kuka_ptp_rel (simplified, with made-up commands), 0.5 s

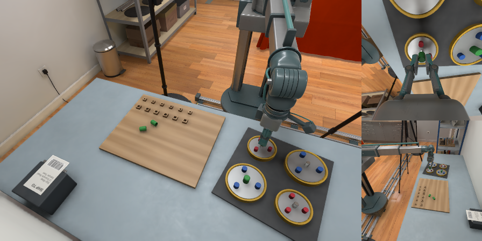R joints -10 92 206 206 0 -92 110, 910 147 72, 0 0 -100, 98 -17 0, 17. Torso joints 628. Base. Camera 1369 97 633, -58 -32 -75, -41 91 -7

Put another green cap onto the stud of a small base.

PTP_REL {A1 0.00, A2 -1.23, A3 0.7, A4 0.7, A5 0.00, A6 1.20, A7 0.00}
GRIP(0.0)
